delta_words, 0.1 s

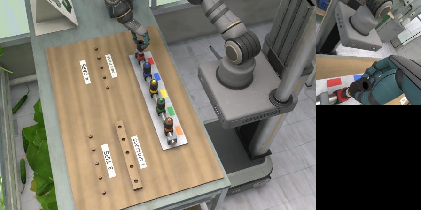R -67 997 978, 0 100 0, 82 0 -57, 23, tips 13 21 105, 20 57 105, 6 56 105. Base. Camera 1135, 0 82 57, 100 0 0

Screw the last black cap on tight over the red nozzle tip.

R down 17 close 15t501512497i499493498m500494498 B500500500
